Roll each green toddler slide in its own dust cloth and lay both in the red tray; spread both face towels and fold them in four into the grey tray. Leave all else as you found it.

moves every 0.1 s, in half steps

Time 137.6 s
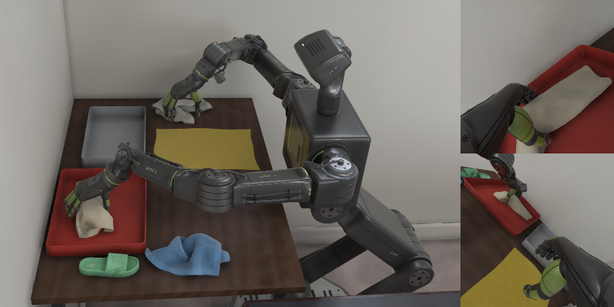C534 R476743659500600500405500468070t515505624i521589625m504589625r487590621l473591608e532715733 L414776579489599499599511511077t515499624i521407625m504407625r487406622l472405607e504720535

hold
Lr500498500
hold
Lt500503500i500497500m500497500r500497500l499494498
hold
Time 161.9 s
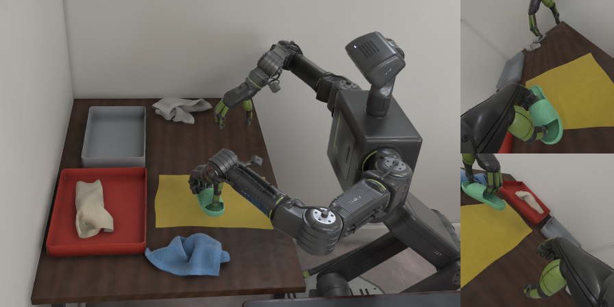C534 R518746657499600500404499471070t515505624i521590626m504589625r487590621l472592608e563719734 L501758580499600506534506406037t515484624i521430626m504434625r488423621l473436609e562719501

R512494541502498499500 L520512559501530502500
R511494539 L522514562501530502500
R511496534500498500500 L521516561500530500500
R510496526500498500500 L517512552502524499500
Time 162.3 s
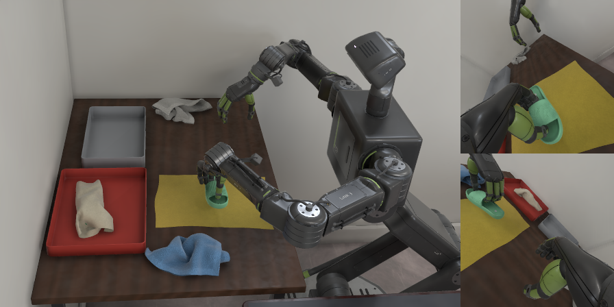C534 R520745666500600500405500469070t515505624i521590626m504589625r487590621l472592608e572720740 L505761593499600506512506401037t515484624i521430626m504434625r488423621l473436609e555721508

R508498518 L515510537502518499500
R506498508 L509504520500510500500
hold
hold
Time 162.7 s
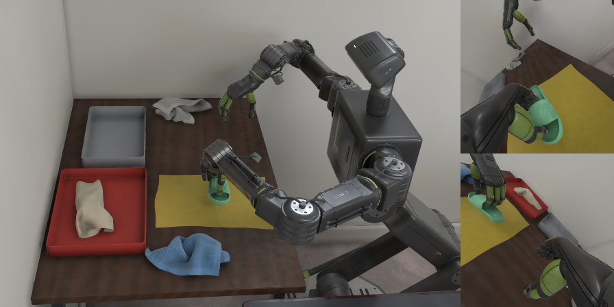C534 R521745668500600500405500469070t515505624i521590626m504589625r487590621l472592608e576720741 L506763598500600506506506400037t515484624i521430626m504434625r488423621l473436609e552722512

hold
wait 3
R501496497
hold
hold
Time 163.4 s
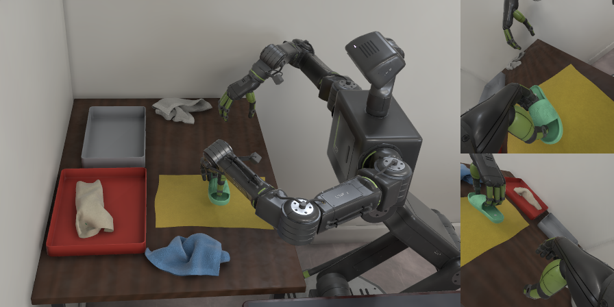C534 R520745667500600500405500469070t515505624i521590626m504589625r487590621l472592608e575720741 L506763597500600506506506400037t515484624i521430626m504434625r488423621l473436609e552722512

L502504499500502500500
L502512499
L504522498501502502500
L504526498501504502500e498508501
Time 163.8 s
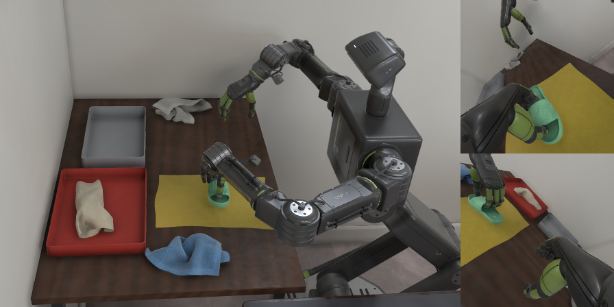C534 R520745667500600500405500469070t515505624i521590626m504589625r487590621l472592608e575720741 L506765598500600506505506400037t515484624i521430626m504434625r488423621l472436609e552724512

L502528499500504500500
L502528499500504500500
L502522499
L502516499
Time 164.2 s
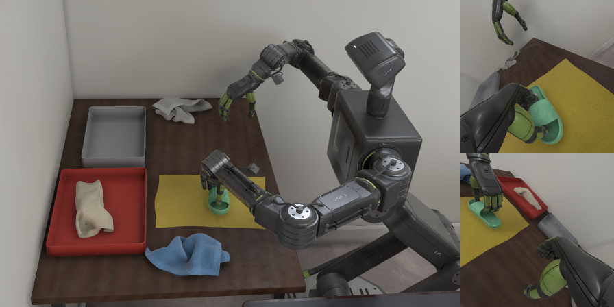C534 R520745667500600500405500469070t515505624i521590626m504589625r487590621l472592608e575720741 L507772598500600506502506400037t515484624i521430626m504434625r488423621l473436609e552726512

hold
L504500498
hold
hold
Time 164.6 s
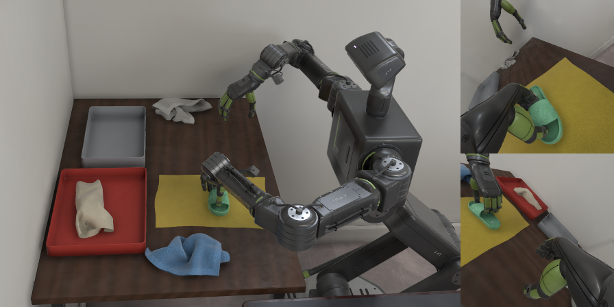C534 R520745667500600500405500469070t515505624i521590626m504589625r487590621l472592608e575720741 L507773598500600506502506400037t515484624i521430626m504434625r488423621l473436609e552727512

L502498499502502499500t500490499i500506499m500502499r500501500
Lt500497500i500502500m500501500
L502498499500500500500t500501500i500499500m500499500r500499500l500499500
Lt500502500i500497500m500498500r500497500l500497500
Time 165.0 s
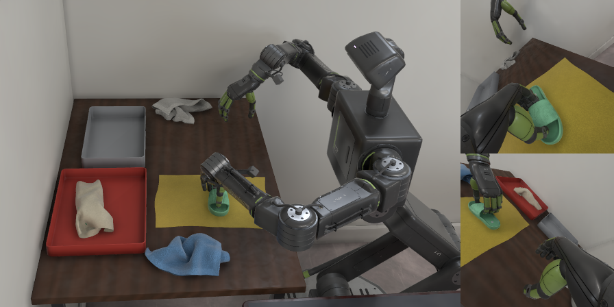C534 R520745667500600500405500469070t515505624i521590626m504589625r487590621l472592608e575720741 L507773598500600507501507400040t515486625i521429626m504433625r487423621l472435609e552727512

Lm500498500
hold
Lt500503500i500497500m500497500l500497500
Lt500502500r500503500
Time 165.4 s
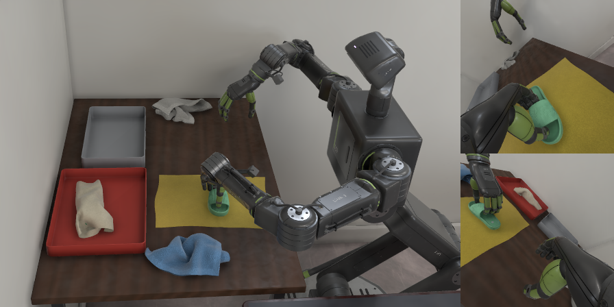C534 R520745667500600500405500469070t515505624i521590626m504589625r487590621l472592608e575720741 L507773598500600507502507400045t515488625i521426626m504430625r487420621l472432609e552727512

Lt500500499
Lt500497500
L503498497t500499500i500495500m500492500r500498500l500493500
Lt500499500i500496500l500489500
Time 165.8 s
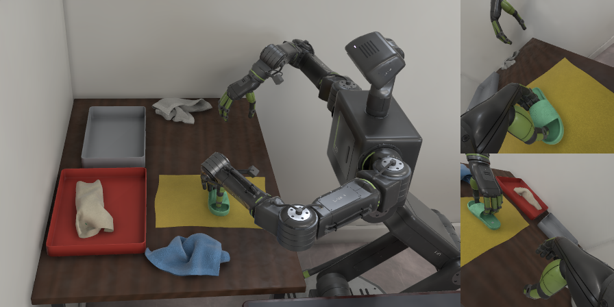C534 R520745667500600500405500469070t515505624i521590626m504589625r487590621l472592608e575720741 L507773598500600507502507400046t515487624i521424626m504427625r487423621l472429609e552727512

Lt500499500l500490500
Ll500494500
Lt500501500i500498500m500497500r500497500l500495500
hold
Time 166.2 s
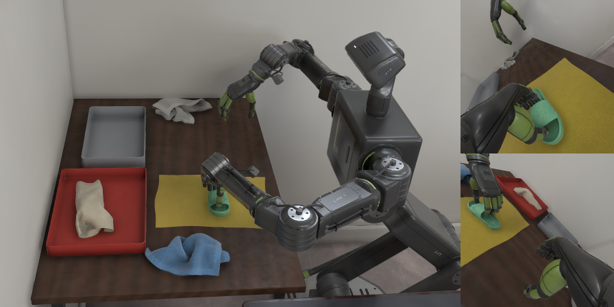C534 R520745667500600500405500469070t515505624i521590626m504589625r487590621l472592608e575720741 L507773598500600507502507400051t515486624i521421626m504421625r487420621l472418609e552727512

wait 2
Lt500503500i500497500m500497500r500497500l500497500
hold
Lr500498500
hold
Lt500503500i500497500m500497500r500497500l500498500
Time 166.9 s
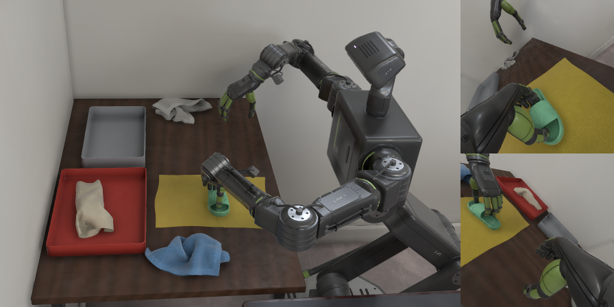C534 R520745667500600500405500469070t515505624i521590626m504589625r487590621l472592608e575720741 L507773597500600507502507400058t515490624i521417626m504416625r487416621l472413609e552727512

hold
L503498497r500498500
hold
Lt500503500i500497500m500497500r500497500l501498499
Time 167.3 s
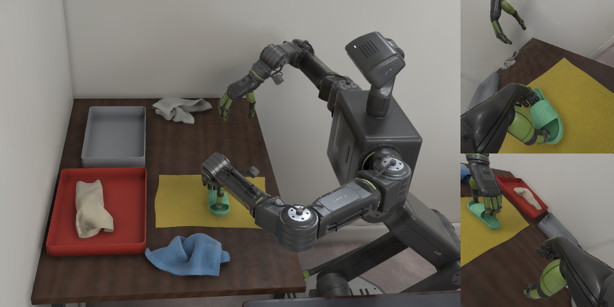C534 R520745667500600500405500469070t515505624i521590626m504589625r487590621l472592608e575720741 L507773597500600507502507400063t515492624i521414626m504414625r487413621l472411609e552727512

hold
Lr500498500l500498499
hold
Lt500502500i500498500m500499500r500499500l500499500
Ll500499500
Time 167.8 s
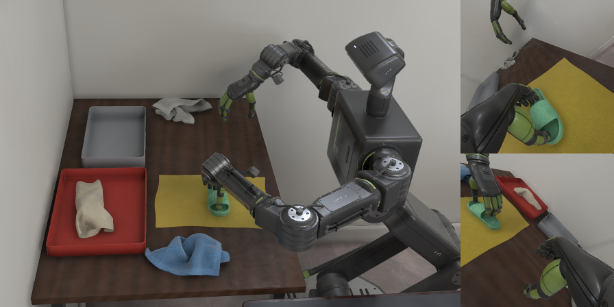C534 R520745667500600500405500469070t515505624i521590626m504589625r487590621l472592608e575720741 L507773597500600507502507400069t515495624i521411626m504411625r487410621l472408608e552727512

hold
hold
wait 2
L502482499
L502466499
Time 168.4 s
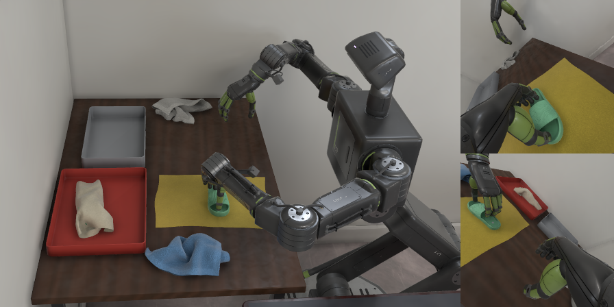C534 R520745667500600500405500469070t515505624i521590626m504589625r487590621l472592608e575720741 L507772597500600507502507400071t515496624i521410626m504410625r487410621l472408608e552727512

L504456500498498501500
L512456501
L525470506498500501500
L540484510498500501500e508478490
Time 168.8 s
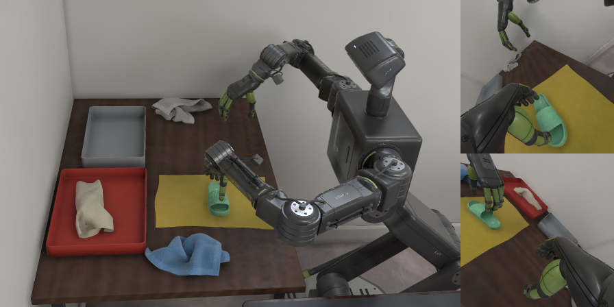C534 R520745667500600500405500469070t515505624i521590626m504589625r487590621l472592608e575720741 L508764598500600505502505400071t515496624i521410626m504410625r487410621l472408608e552722511

L557492514497500499500
L566494514
L566500514
L561506514498500501500
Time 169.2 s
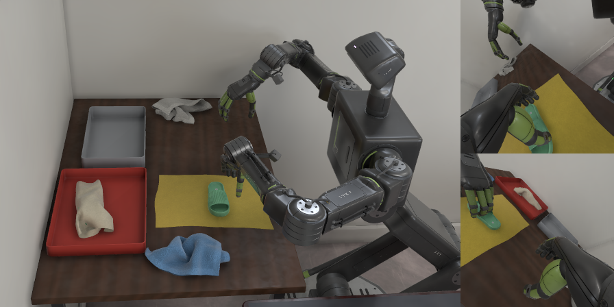C534 R520745667500600500405500469070t515505624i521590626m504589625r487590621l472592608e575720741 L522763601500600504502504400071t515496624i521410626m504410625r487410621l472408608e555719508

L561516514
L561526514499500498500
L556536512499500498500e503504497
L547538511
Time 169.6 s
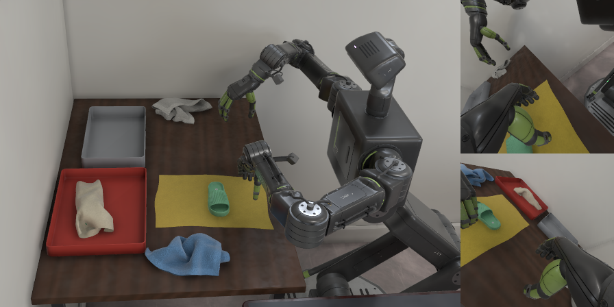C534 R520745667500600500405500469070t515505624i521590626m504589625r487590621l472592608e575720741 L533767604500600503503503400071t515496624i521410626m504410625r487410621l472408608e556720507

L532534507
L519530502
L508524498
L504520498498500501500
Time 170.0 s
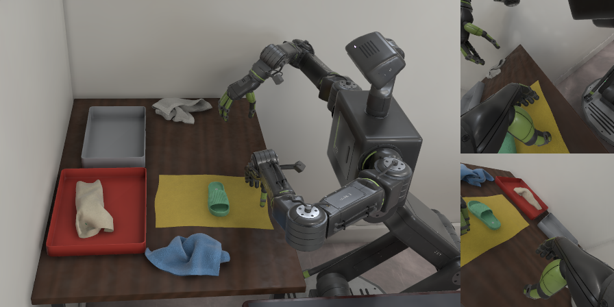C534 R520745667500600500405500469070t515505624i521590626m504589625r487590621l472592608e575720741 L539776606500600503502503400071t515496624i521410626m504410625r487410621l472408608e556723507

L504516498
L502516499500500500500
L502512499
L501506497
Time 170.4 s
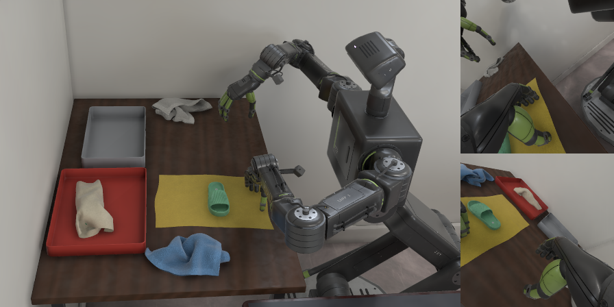C534 R520745667500600500405500469070t515505624i521590626m504589625r487590621l472592608e575720741 L539779606500600502503502400072t515497624i521410626m504410625r487410621l472408608e555724507

L501502497
Lt501500500
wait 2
Lt501497500m500501500r500505500l500505501
Lt501492500i499502500m500502500
Lt501489500i499504500m500503500
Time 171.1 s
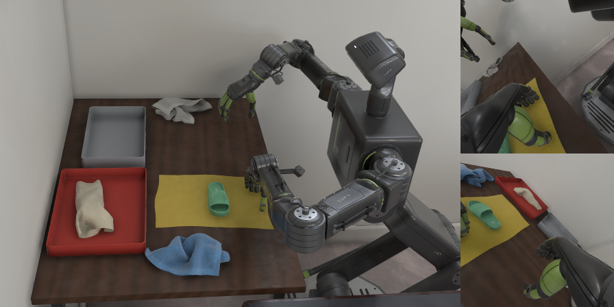C534 R520745667500600500405500469070t515505624i521590626m504589625r487590621l472592608e575720741 L539779606500600501503501400071t515496624i521410626m504411625r487412621l472411609e555724507

Lm500503500r500502500l500501500
Lt500488500i500506500m500504500r500503500l500502500
Lt500493500m500504500r500504500l500504500
Lm500504500r500505500l500504500
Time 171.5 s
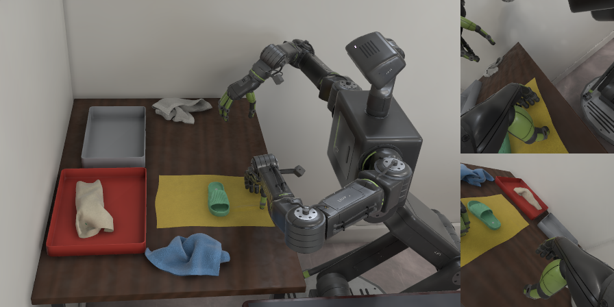C534 R520745667500600500405500469070t515505624i521590626m504589625r487590621l472592608e575720741 L539779605500600501503501400056t515487624i521416626m504415625r487416621l472415609e555724507

Li500502500m500504500r500505500l500505500
Lt500498500l500503500
Lt500501500m500500499r500499500l500499500
Lt500502500m500499500l500497500
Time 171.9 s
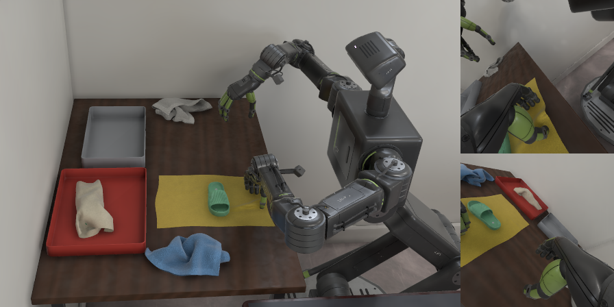C534 R520745667500600500405500469070t515505624i521590626m504589625r487590621l472592608e575720741 L539779605500600501503501400052t515486624i521418626m504419625r487421621l472419609e555724507

Lt500502500r500497500l500497500
Lt500498500i500501499m500501500r500504500l500504500
L501502497502500499500t500492500i500504500m500503500
Lt501482497i500509499m500505499
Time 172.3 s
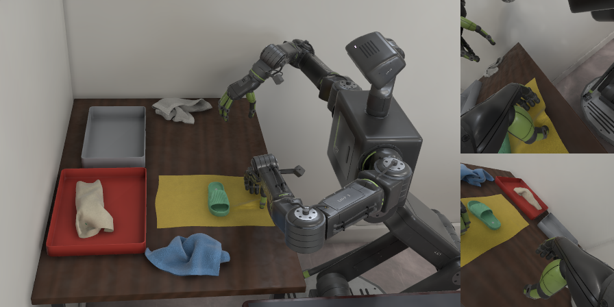C534 R520745667500600500405500469070t515505624i521590626m504589625r487590621l472592608e575720741 L539779605500600502503502400048t515483624i521421625m504420625r487423621l472421609e555724507

L501502497503500501500t502471494i500514498m500508499r500502500l500502500
L502502499t500501500i500501500m500501500r500504500l500504500
Lt499512503i500497501m500501501r500501500l501500500
Lt499514503i500497501m500502501r500501500l500501500
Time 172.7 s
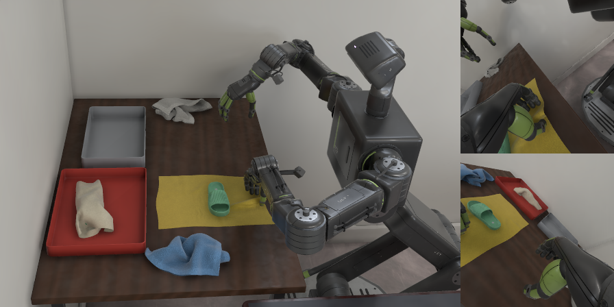C534 R520745667500600500405500469070t515505624i521590626m504589625r487590621l472592608e575720741 L539779606500600503503503400033t515473623i521426625m504424625r487426621l472424609e556725507

Lt500508502
L501502497502500499500t500500501i500502500m500501500r500505500l500505500
Lt501490498i500506499m500502499
Lt502479494i500512497m500505498r500504500l500504500
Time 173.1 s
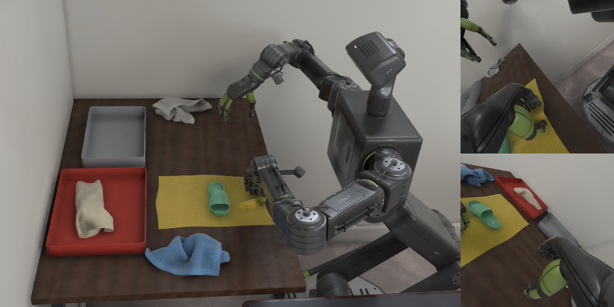C534 R520745667500600500405500469070t515505624i521590626m504589625r487590621l472592608e575720741 L539779606500600503503503400032t515474624i521428625m504427625r487429622l473427609e556725507

Lt503473491i500515497m500508498r500503500l500503500
Lt503475489i500514496m500508498r500503500l500503500
Lt501486495i500509498m500506499r500504500l500504500
Lt500493498m500504500r500504500l500504500
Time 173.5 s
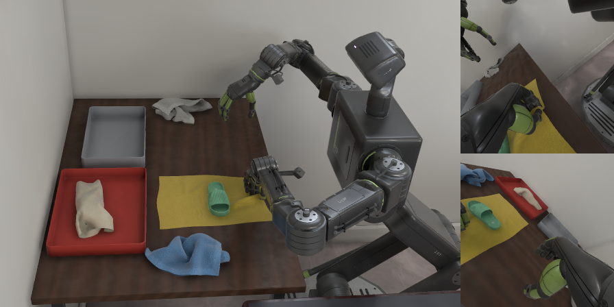C534 R520745667500600500405500469070t515505624i521590626m504589625r487590621l472592608e575720741 L539780606500600503503503400000t517451617i521439623m504436623r487434622l472432609e556725507

L501498497503500501500t500497500i500507499r500504500l500504500
Lt500496499i499508498m500503500r500504500l500504500
Lt500498500i499507498r500504500l500504500
L502498499t500496499i499508498
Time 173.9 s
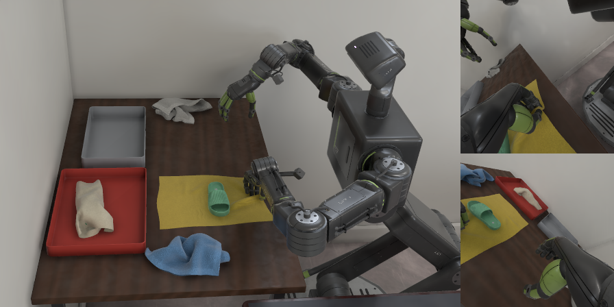C534 R520745667500600500405500469070t515505624i521590626m504589625r487590621l472592608e575720741 L539780606500600505503505400000t517452618i520439624m504439623r487439622l472437609e556726506

L502498499502500499500m500502500r500502500l500502500
Lt502488494i500513495m500504499
L501498497t502487494i500514495m500505499r500502500l500502500
L501498497503500501500t502484492i500515494m501505498
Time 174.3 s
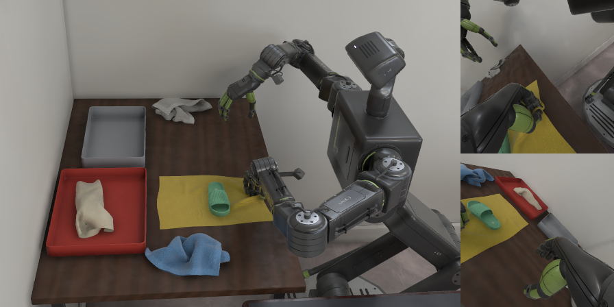C534 R520745667500600500405500469070t515505624i521590626m504589625r487590621l472592608e575720741 L539780606500600506503506400000t517451619i521439625m504441623r487441622l472439609e557726506

Lt502483492i499516494m501504499
Lt502483491i499517494m500504499r500501500l500501500
Lt502483491i499518494m500505499r500501500l500501500
L502496499t502482490i499519493r500502500l500502500
Li499519493m500505498r500502500
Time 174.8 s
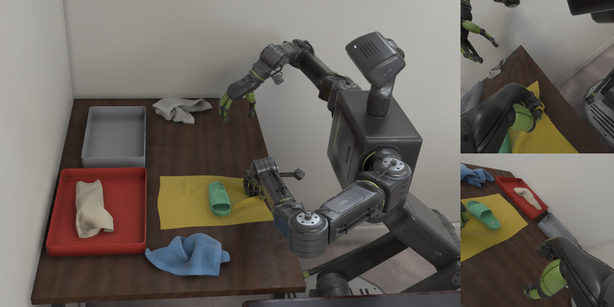C534 R520745667500600500405500469070t515505624i521590626m504589625r487590621l472592608e575720741 L539779606500600506502506400000t517450619i521439625m504443623r487443622l472441609e557726506

L502498499502500499500t502481490i499520493r500502500l501502500
hold
Lt502481490i498520492m501505498r500501500
Li497520492r500501500l500501500
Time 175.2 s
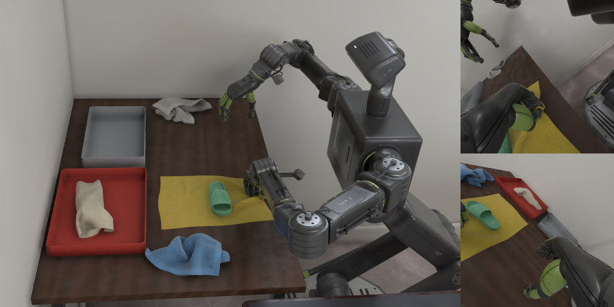C534 R520745667500600500405500469070t515505624i521590626m504589625r487590621l472592608e575720741 L539779606500600507502507400000t517450619i522439626m504444623r487445622l473443609e557726505

Lt502481489i497521492r500501500
hold
Lm500506498r500501500l500501500
hold
Lt503480489
L501494497i499522491
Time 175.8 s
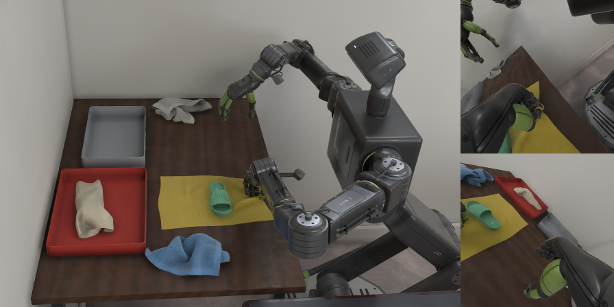C534 R520745667500600500405500469070t515505624i521590626m504589625r487590621l472592608e575720741 L539779606500600507502507400000t516450620i520439626m503444624r487446622l472444609e557726505

L499484498r500501500
L495474498501500497500m501506497l500501500
L490464498501500493500e496484502
L486460498500500491500e495484503
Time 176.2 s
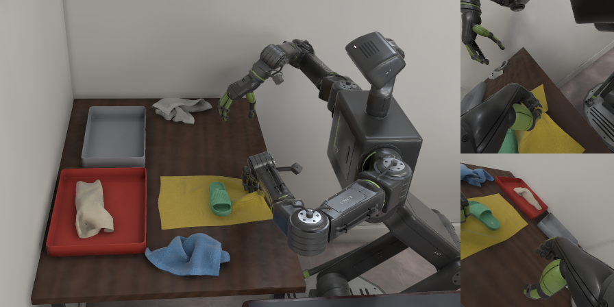C534 R520745667500600500405500469070t515505624i521590626m504589625r487590621l472592608e575720741 L538773605504600508503507400000t515449620i519438626m503444624r487447622l472445609e557724506

Re500500500 L483460497502500490500e494486507
L478464495501500488500
L473466495501500488500
L470466496501500488500
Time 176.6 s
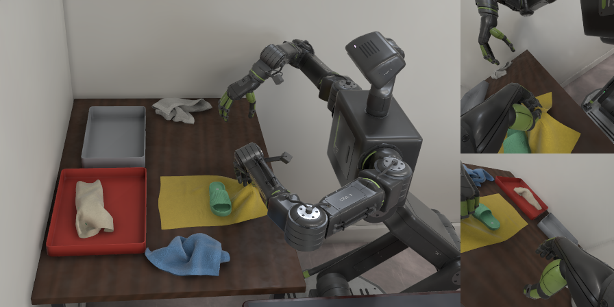C534 R520745667500600500405500469070t515505624i521590626m504589625r487590621l472592608e575720741 L532766605512599508503508400000t515449620i519438626m503444624r487447622l472445609e556722507

L467470495502500486500
L464474494502500486500
L463476495501500484500
L462478493502500481500
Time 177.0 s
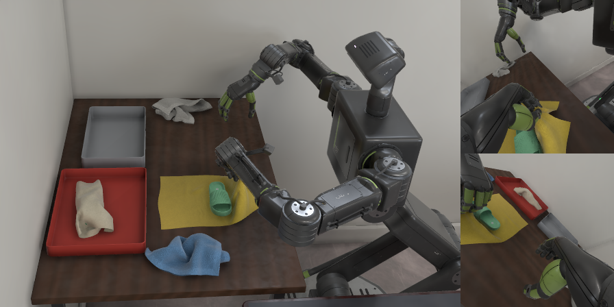C534 R520745667500600500405500469070t515505624i521590626m504589625r487590621l472592608e575720741 L526761604522597510504509400000t515449620i519438626m503444624r487447622l472445609e552723511

L462480493502500481500
L460486494502500481500t504480489e478500530
L458492495502500481500
L457500493501500482500m501507497
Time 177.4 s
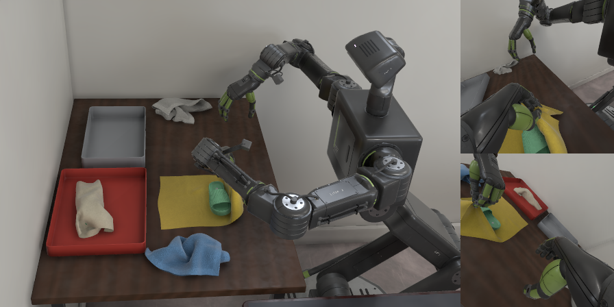C534 R520745667500600500405500469070t515505624i521590626m504589625r487590621l472592608e575720741 L516758603538592511506510401000t515449620i519438626m503443624r487447622l472445609e548724518

L457508493501500482500
L457512493502500481500
L457514493502500481500
L462518493501500484500
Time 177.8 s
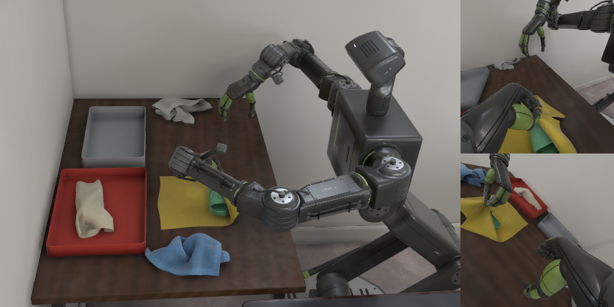C534 R520745667500600500405500469070t515505624i521590626m504589625r487590621l472592608e575720741 L507760602550586512507510401000t515449620i519438626m503443624r487447622l472445609e543727528

L466520494502500486500
L469524494501500488500
L469530494501500488500
L474530496499500489500
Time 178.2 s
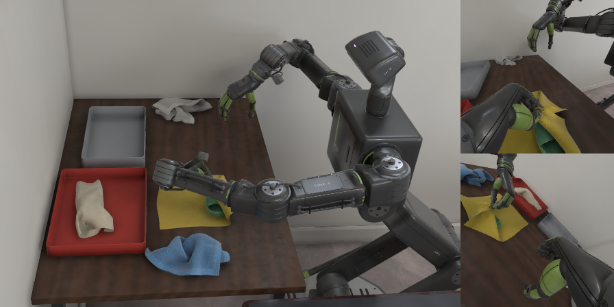C534 R520745667500600500405500469070t515505624i521590626m504589625r487590621l472592608e575720741 L500767601560579514508511401000t515449620i519438626m503443624r487447622l472445609e539731541

L481522498501498493500
L491514495500498496500
hold
R503498497
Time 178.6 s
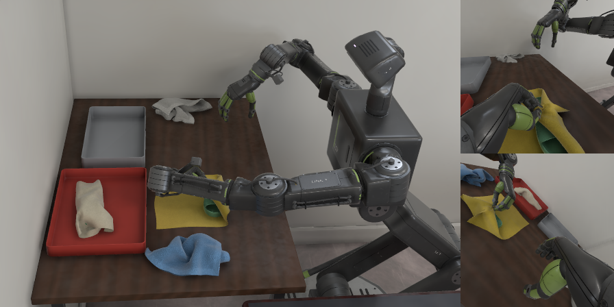C534 R520745667500600500405500469070t515505624i521590626m504589625r487590621l472592608e575720741 L498769601562577514509511401000t515449620i519438626m503443624r487447622l472445609e538732549

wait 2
Lt504481489
L502498499t502491495i501517494m501504498r500498500l500498500
Lt500507502i502509497m501500500r500495500l500495500
Lt499515505i501504499m501498501r500494500l500494500
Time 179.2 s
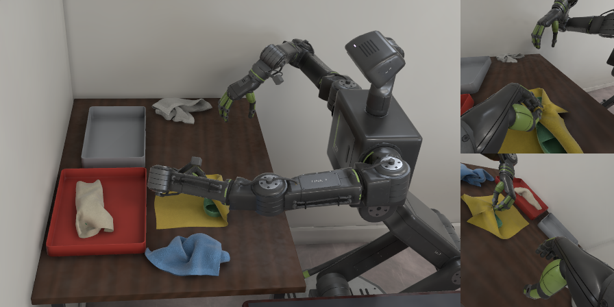C534 R520745667500600500405500469070t515505624i521590626m504589625r487590621l472592608e575720741 L498769601562577514509511401000t516452620i521440626m504443625r487444621l472442609e538732549

Lt499520505i500500499m500495501r500493500l500494500
Lt499518504m500495501l500495500
Lt500507501m500497500
Lt500501500
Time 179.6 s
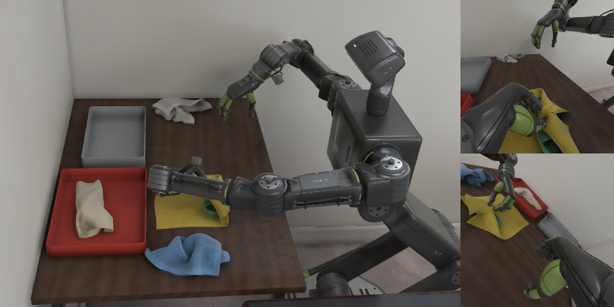C534 R520745667500600500405500469070t515505624i521590626m504589625r487590621l472592608e575720741 L498769601562577514509511401017t515470625i521439625m504438625r487438622l472436609e538732549

Lt500500499i500497500m500498500r500497500l500497500
hold
Lm500498500
hold
Lt500503500i500497500m500497500r500497500l500497500
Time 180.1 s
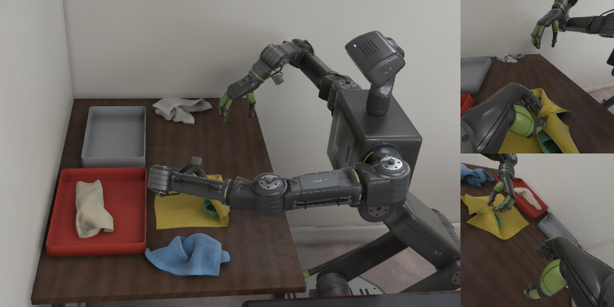C534 R520745667500600500405500469070t515505624i521590626m504589625r487590621l472592608e575720741 L498769601562577514509511401019t515470624i521436625m504436625r487435622l472434609e538732549

hold
hold
hold
Lt500503500i500497500m500497500r500497500l500497500
L501498497
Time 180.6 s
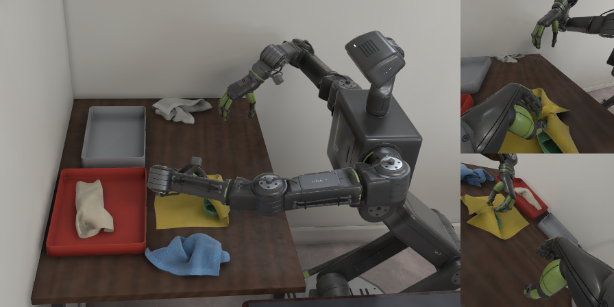C534 R520745667500600500405500469070t515505624i521590626m504589625r487590621l472592608e575720741 L497769601562577514509511401027t515474624i521432625m504432625r487431622l472429609e538732549

hold
hold
Lt500503500i500497500m500497500r500497500l500497500
hold
hold
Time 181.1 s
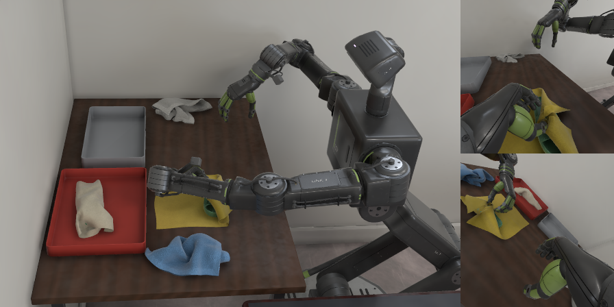C534 R520745667500600500405500469070t515505624i521590626m504589625r487590621l472592608e575720741 L497769601562577514509511401032t515477624i521429625m504429625r487428622l472427610e538732549

L502498499
Lt500504500i500497500m500497500r500497500l500497500
L502496499
hold
